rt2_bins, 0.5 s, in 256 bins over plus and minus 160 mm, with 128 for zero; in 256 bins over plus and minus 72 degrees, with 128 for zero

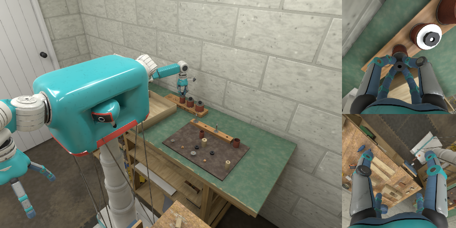R 298 -379 454, 1 -9 -100, 2 100 -9, 126, tips 0 -73 123, 72 0 123, 0 72 123, -72 0 123. L -94 739 111, 1 0 -100, 100 5 1, 19, tips 0 18 123, 17 0 123, 0 -14 123, -16 0 123. Base. Camera 775 -360 901, -55 61 -58, 75 66 -1

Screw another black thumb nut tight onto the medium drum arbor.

0 128 128 128 128 128 128 0 128 128 128 128 128 128 128 128 128 128 128 128 128 128 123 128 128 128 247 128 128 128 128 128 128 128 128 128 128 128 128 128 128 128
